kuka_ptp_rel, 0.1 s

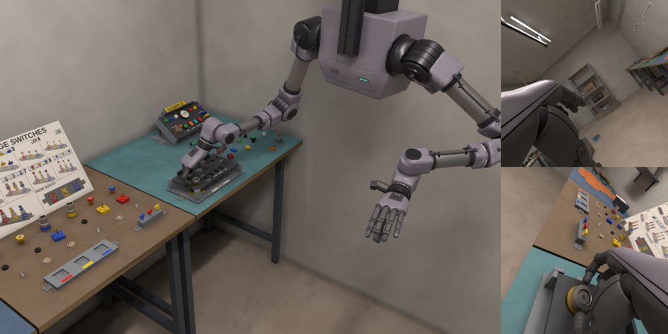R joints -7 21 96 15 -53 9, 446 -401 59, -2 -1 -100, 100 -8 -2, 26, tips 15 18 108, 23 75 110, 5 43 74, -11 40 66, -27 37 59. L joints -38 49 137 141 53 -96, 378 374 227, 60 22 -77, -72 -26 -64, 96, tips 15 12 123, 26 -105 124, 5 -106 125, -16 -106 122, -40 -102 103. Torso joints 604. Base. Camera 1256 893 981, -56 -67 -49, -77 64 1

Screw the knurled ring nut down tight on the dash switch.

R: PTP_REL {A1 2.00, A2 2.75, A3 -2.04, A4 11.39, A5 -2.57, A6 -14.99}
L: PTP_REL {A1 0.05, A2 0.06, A3 -0.02, A4 0.04, A5 0.02, A6 0.02}
